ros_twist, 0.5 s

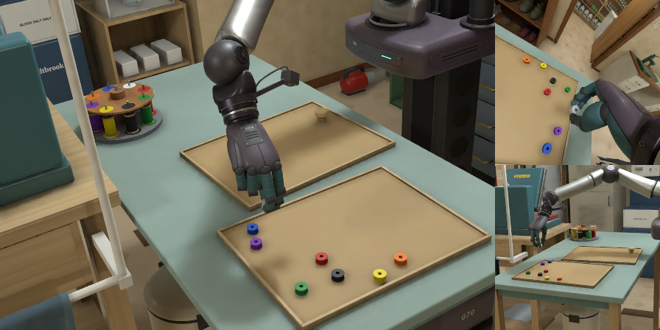R 640 364 905, 0 0 -100, 19 98 0, 14, tips 15 33 124, 24 62 125, 6 63 125, -10 41 57, -22 41 52. Base. Camera 1058 1156 1501, -38 -77 -51, -87 49 -10

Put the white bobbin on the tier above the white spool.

twist: {linear: {x: -0.004, y: -0.246, z: 0.011}, angular: {x: -0.01, y: 0.01, z: -0.35}}
gripper: {position: 0.000}
thumb: {thumb_x: 0.001, thumb_y: 0.003, thumb_z: 0.000}
index: {index_x: 0.000, index_y: 0.000, index_z: 0.000}
middle: {middle_x: 0.000, middle_y: 0.000, middle_z: 0.000}
ring: {ring_x: -0.001, ring_y: 0.004, ring_z: -0.002}
little: {little_x: 0.000, little_y: 0.000, little_z: 0.000}
cmd_vel: {linear: {x: 0.000, y: 0.000}, angular: {z: 0.000}}
